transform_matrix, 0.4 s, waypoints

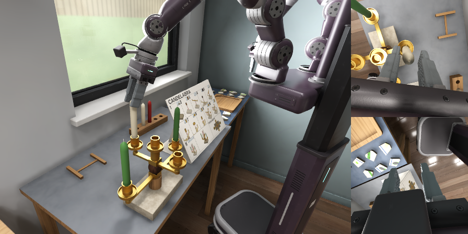R 320 -121 321, 0 -1 -100, -98 -18 0, 40. L 177 703 340, 1 34 -94, 100 0 1, 33. Base. Camera -378 935 582, 73 -52 -44, -57 -82 5
right matrix: 0.180 -0.984 -0.001 0.320 -0.984 -0.180 -0.007 -0.121 0.006 0.003 -1.000 0.321; gripper: 0.040
left matrix: -0.002 1.000 0.014 0.177 0.939 -0.003 0.344 0.703 0.344 0.014 -0.939 0.340; gripper: 0.033
base: 0.000 0.000 0.000

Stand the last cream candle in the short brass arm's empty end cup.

right matrix: 0.178 -0.984 0.003 0.320 -0.984 -0.178 0.003 -0.121 -0.002 -0.003 -1.000 0.321
left matrix: -0.003 1.000 0.016 0.213 0.939 -0.003 0.345 0.680 0.345 0.017 -0.938 0.372; gripper: 0.037
base: 0.000 -0.001 0.000
